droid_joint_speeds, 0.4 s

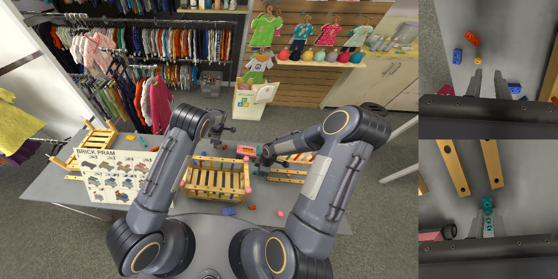R joints 5 47 -5 108 -37 28 -55, 438 -235 22, 0 0 -100, -99 17 0, 15. L joints -31 69 -25 67 6 53 100, 572 18 72, 0 0 -100, -99 11 0, 22. Torso joints 541. Base. Camera 50 6 769, 62 6 -78, 10 -100 0

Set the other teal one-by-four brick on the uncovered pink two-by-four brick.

[-0.02, -0.37, 0.15, -0.06, 0.21, 0.44, -0.06, 0.94, 0.19, -0.24, 0.07, 0.29, -0.16, -0.13, -0.58, 0.80, 0.000, 0.000, 0.000, 0.000]
